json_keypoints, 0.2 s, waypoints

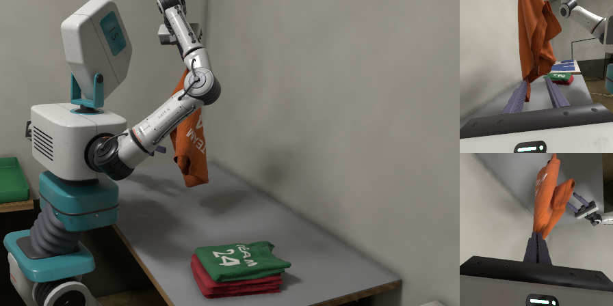R 417 -44 574, 58 35 -74, -61 78 -11, 2. L 402 128 228, 23 -97 -1, -97 -23 0, 51. Base. Camera -509 -1384 725, 62 74 -27, 78 -63 8
{"right": {"points": [348.1, -86.7, 662.7, 424.2, -53.0, 575.5, 410.8, -36.0, 573.2]}, "left": {"points": [374.0, 245.2, 229.3, 367.4, 120.2, 228.4, 436.7, 136.8, 228.6]}, "base": [0.0, 0.0, 0.000]}

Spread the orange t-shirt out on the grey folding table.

{"right": {"points": [347.9, -86.6, 663.1, 424.2, -52.9, 576.0, 410.6, -35.6, 573.6]}, "left": {"points": [369.2, 228.4, 229.1, 372.8, 104.8, 229.2, 429.8, 120.6, 229.5]}}
